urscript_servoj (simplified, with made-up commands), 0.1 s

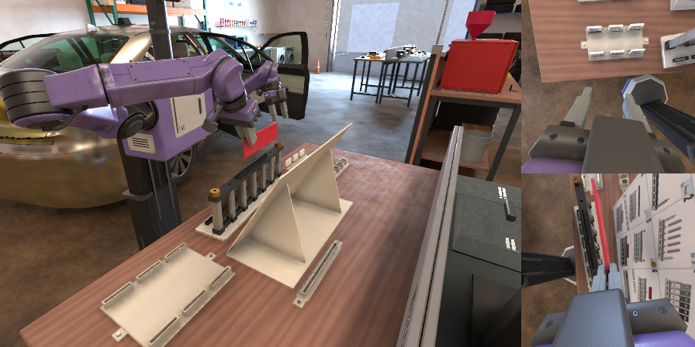R joints 145 65 53 121 -26 -80 -13, 423 -165 277, 8 49 -87, 99 -15 0, 7. L joints 140 124 64 139 -48 -125 37, 336 397 183, 31 -16 -94, -47 -88 -1, 56. Torso joints 791. Base. Camera 711 -830 537, -32 83 -45, 93 36 -1
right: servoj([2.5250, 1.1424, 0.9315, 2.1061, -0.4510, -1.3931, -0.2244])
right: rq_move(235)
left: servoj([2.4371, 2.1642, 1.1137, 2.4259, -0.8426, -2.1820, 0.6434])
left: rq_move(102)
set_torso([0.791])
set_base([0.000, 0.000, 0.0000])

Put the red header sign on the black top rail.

right: servoj([2.4964, 1.1382, 0.9150, 2.2803, -0.5809, -1.2240, -0.1745])
right: rq_move(254)
left: servoj([2.4375, 2.1655, 1.1136, 2.4258, -0.8429, -2.1819, 0.6423])
